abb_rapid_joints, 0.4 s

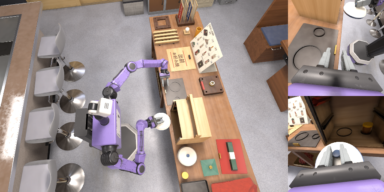R joints 37 20 104 118 -49 92 41, 483 60 96, 90 25 -35, 27 -96 2, 26. L joints 99 56 48 52 136 99 -143, 559 406 86, 3 -77 -64, -100 -5 0, 36. Torso joints 695. Base. Camera 349 -366 1602, 0 41 -91, 100 -8 -4
T_ROB_R: MoveAbsJ [37.5,20.1,103.8,117.9,-49.3,91.9,40.7], vmax, fine, tool0;
T_ROB_R: g_MoveTo 26.2;
T_ROB_L: MoveAbsJ [98.9,56.5,48.5,52.0,136.1,98.8,-143.4], vmax, fine, tool0;
T_ROB_L: g_MoveTo 35.8;
Set_torso [694.6];
Set_base [0.0,0.0,0.0];

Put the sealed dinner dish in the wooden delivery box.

T_ROB_R: MoveAbsJ [38.5,19.9,104.9,115.7,-47.1,89.3,41.5], vmax, fine, tool0;
T_ROB_R: g_MoveTo 14.5;
T_ROB_L: MoveAbsJ [98.8,56.4,48.4,51.8,135.9,99.0,-143.6], vmax, fine, tool0;
